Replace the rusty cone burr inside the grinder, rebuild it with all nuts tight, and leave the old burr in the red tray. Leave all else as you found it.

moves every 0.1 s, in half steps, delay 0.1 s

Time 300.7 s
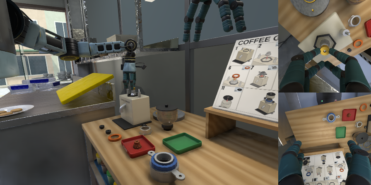C511 R543485347500600500463500593112t519434631i519566631m481566631r481434631e508453283 L484532465492600504456500410018t518517631i519483631m481494627r481507627e415478441

L503498504
Lm500504498
hold
L500496498500500500500
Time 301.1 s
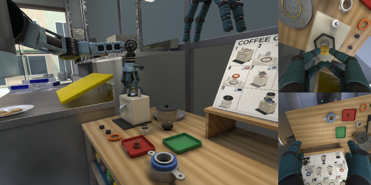C511 R543485347500600500463500593112t519434631i519566631m481566631r481434631e508453283 L485532466493600505439500421018t518517631i519483631m481494627r481507627e415478441

Li500517493m500505498r500495498
hold
L499498496500496498500t500491497i500513495m500504498r500496498
L497498494500476498500t500497499i500504498m500501499r500499499
L494498491500450500500t500501500i500499500m500499500r500501500
L493496485500414500500t500503500i500497500m500497500r500503500
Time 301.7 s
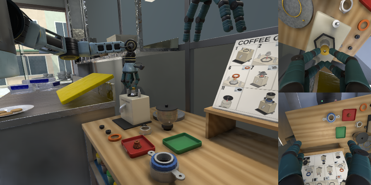C511 R543485347500600500463500593112t519434631i519566631m481566631r481434631e508453283 L485532465493600504449500414020t518518631i519482631m481493627r481507627e415478441

L495498481500386500500t500505500i500495500m500495500r500505500
L496498476500368500500t500506500i500494500m500489502r500511502
L498498476500362500500t500504500i500496500m500488503r500511503
L504498477500360500500t501500500i500498500m500489503r500510503
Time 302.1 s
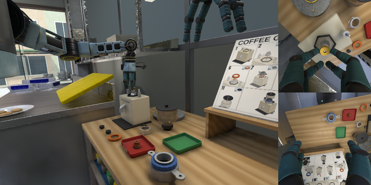C511 R544485347500600500463500593112t519434631i519566631m481566631r481434631e508453283 L484531462492600499509500400030t518524631i519478631m481487628r481514628e415479441

L509498478500360500500r500507502
L511498482500360500500m500496501
L514498486500360502500
L516498489500360500500m500498500
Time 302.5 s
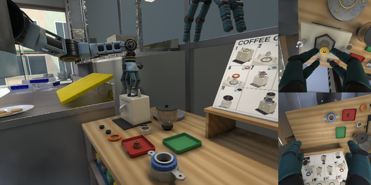C511 R543485347500600500463500593112t519434631i519566631m481566631r481434631e508453283 L486532459496600493587500450030t519523631i519477631m481478631r481522631e415481440

L519498493500360500500
L520498497500360500500
L518498501500360500500
L517498505500360500500
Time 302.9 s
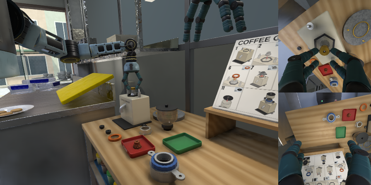C511 R543485347500600500463500593112t519434631i519566631m481566631r481434631e508453283 L490531459502600492597500522030t519523631i519477631m481477631r481522631e415482440

L515498508500360500500
L512498512500360500500
L509498515500360500500
L503498518500360500500
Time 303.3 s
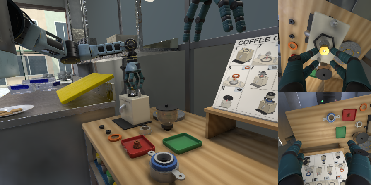C511 R543485347500600500463500593112t519434631i519566631m481566631r481434631e508453283 L493532461507600496547500588030t519523631i519477631m481477631r481522631e415483440

L501498516502360500500
L497498517502360500500
L492498515500360500500
L486498514500360500500
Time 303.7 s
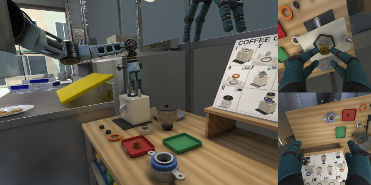C511 R543485347500600500463500593112t519434631i519566631m481566631r481434631e508453283 L493531464508600503465500594030t519523631i519477631m481477631r481522631e415484439

L484498513500368500500
L489498508500408500500
L494496503500452500500
hold
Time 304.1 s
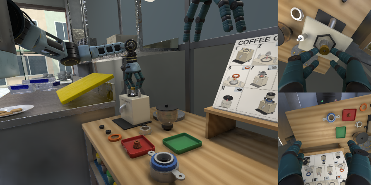C511 R543485347500600500463500593112t519434631i519566631m481566631r481434631e508453283 L491532467504600507412500547030t519523631i519477631m481477631r481522631e416484439

hold
hold
L497498496502504500500t500495500i500505500m500504500r500496500
L499500496502506500500
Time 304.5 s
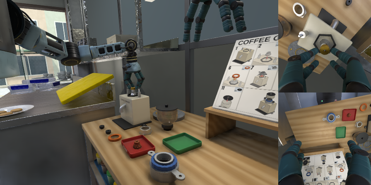C511 R543485347500600500463500593112t519434631i519566631m481566631r481434631e508453283 L491531467504600507411500546028t519522631i519477631m481477631r481522631e416484439

L499500496500510500500t500495500i500505500m500504500
L501498494500516500500t500496500i500505500m500504500r500496500
L503498493500534500500t499500500m500504500r500496500
L505498491500554500500t500496499i500505498m500504499r500496499
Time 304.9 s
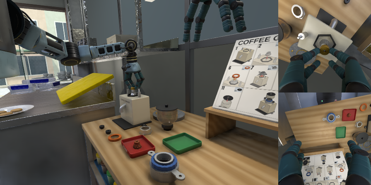C511 R543485347500600500463500593112t519434631i519566631m481566631r481434631e508453283 L491531467504600507417500555020t519518632i519482631m481482631r481517631e416484439

L506498487500586500500t500490496i500514494m500512495r500488495
L508498485500612500500t500484493i500522490m500519491r500481491
L507498479500630500500t500484493i500523489m500519491r500481491
L504496477500636500500t500483493i500524489m500513494
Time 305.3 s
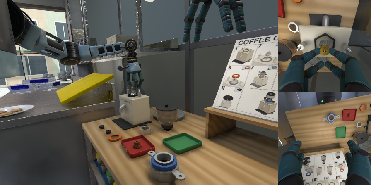C511 R543485347500600500463500593112t519434631i519566631m481566631r481434631e508453283 L493532464508600502473500596017t519517630i519483631m481494626r481505626e415484440

L500496476500638500500
L494496477500638500500
L490496477500638500500r500490495
L487496480500638500500
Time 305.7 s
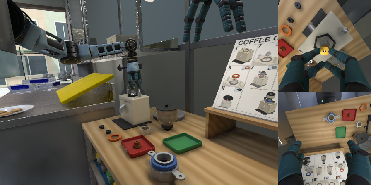C511 R544485347500600500463500593112t519434631i519566631m481566631r481434631e508453283 L492532460507600496554500584017t519516630i519483631m481494626r481505626e415483440

L483496483500638500500
L480496487500638500500
L478496489500638500500
L479496493500638500500
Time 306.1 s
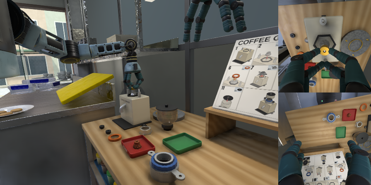C511 R544485347500600500463500593112t519434631i519566631m481566631r481434631e508453283 L489532458501600492599500516017t519516630i519483631m481494626r481506626e415482440

L478496500500638500500
L478496504500638500500
L479496508500638500500
L482496511500638500500
